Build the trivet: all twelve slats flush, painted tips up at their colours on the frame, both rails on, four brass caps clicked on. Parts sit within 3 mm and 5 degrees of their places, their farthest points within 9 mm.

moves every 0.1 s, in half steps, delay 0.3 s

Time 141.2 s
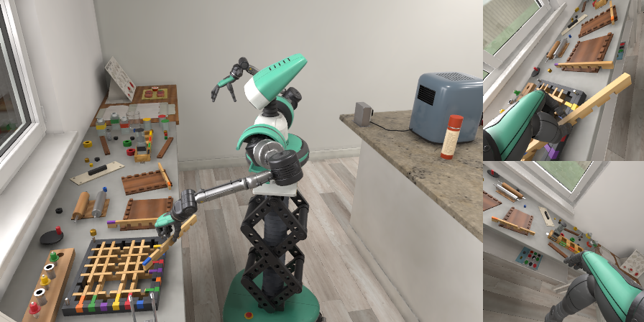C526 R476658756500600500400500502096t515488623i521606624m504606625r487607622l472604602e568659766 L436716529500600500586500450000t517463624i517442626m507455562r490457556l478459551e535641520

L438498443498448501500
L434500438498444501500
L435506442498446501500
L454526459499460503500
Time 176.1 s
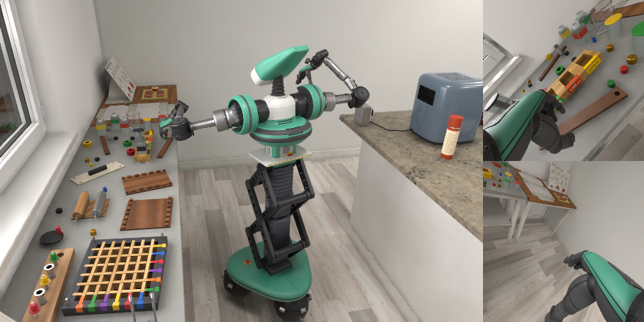C526 R597659833500600500437500578096t515488623i521606624m504606625r487607622l472604602e663659769 L388723780500600500600500491027t515482624i515424626m507457574r490460566l479461559e425675692

hold
hold
L502516499
L502530499
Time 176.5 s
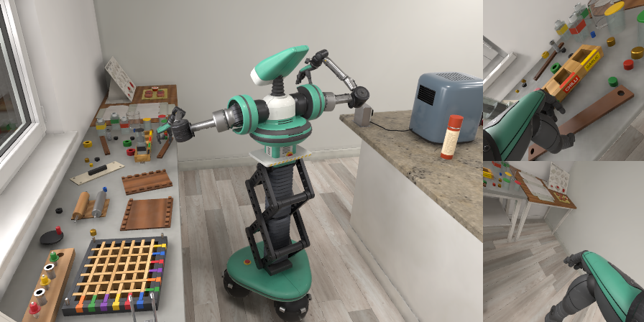C526 R597659833500600500437500578096t515488623i521606624m504606625r487607622l472604602e663659769 L385731781500600500600500491027t515482624i515424626m507457574r490460566l479461559e426678693

L502532499
L500524500
L500518500
L499512498
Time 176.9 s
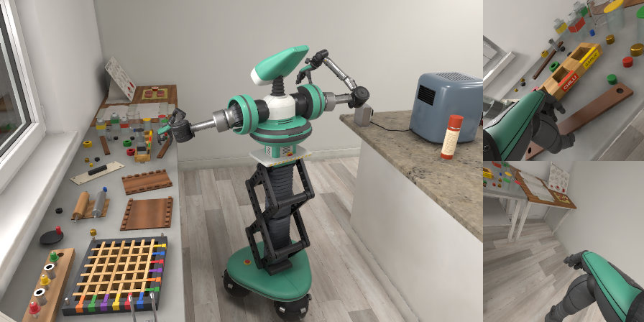C526 R597659833500600500437500578096t515488623i521606624m504606625r487607622l472604602e663659769 L385734781500600500600500491027t515482624i515424626m507457574r490460566l479461559e426679693

hold
L499506498
hold
hold
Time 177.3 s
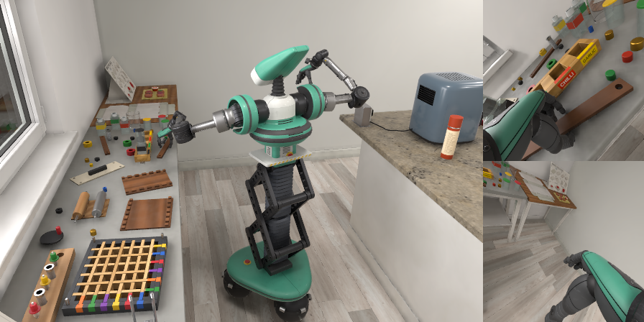C526 R597659833500600500437500578096t515488623i521606624m504606625r487607622l472604602e663659769 L385738781500600500600500491027t515482624i515425626m507457574r490460566l479461559e426680693

L500502500t500495500i500505500
L500500500
Lt500495500i500506500
Lt500496500i500506500
Lt500496500i500506500
L502500499t500496500i500507500
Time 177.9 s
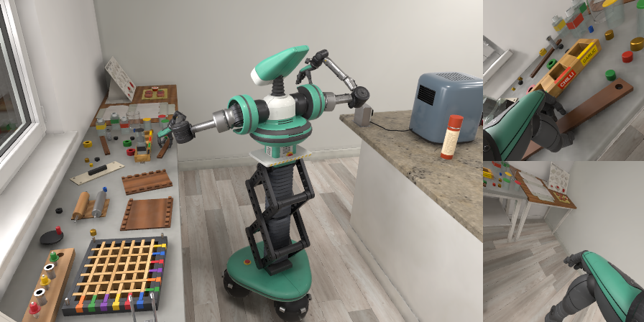C526 R597659833500600500437500578096t515488623i521606624m504606625r487607622l472604602e663659769 L385738781500600500600500491021t515478624i515428626m507457574r490460566l479461559e426680693

Lt500496500i500507500
Lt500498500i500504499
Lt500494498i501508497m500500499r500500499l500500499
L499498498t501489497i502511496m500500497r500500497l500500497
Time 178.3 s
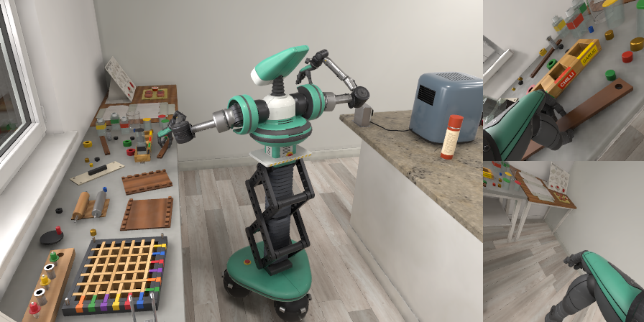C526 R597659833500600500437500578096t515488623i521606624m504606625r487607622l472604602e663659769 L385738781500600500600500491015t515475625i515433626m507457574r490460566l479461559e426680693

L499482498t501487497i502511497
L500458500m500500497r500500497l501500497
L501420502m500500497r500500497
L500390500i501511497m500500497l501499498e490464498
